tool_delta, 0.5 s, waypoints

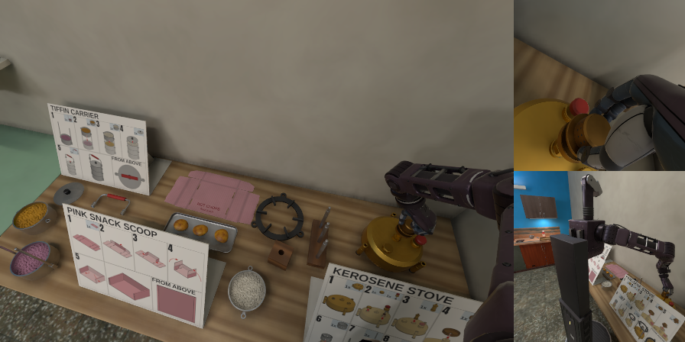R 441 640 306, 0 100 0, 84 0 -55, 30, tips 12 18 105, 20 60 106, 5 60 106, -8 35 47, -18 35 43. Base. Camera 818, 0 78 62, 100 0 0

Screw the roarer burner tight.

R501499500500499454512t500495499i500507499m501507499r500498503l500498505 B500500500
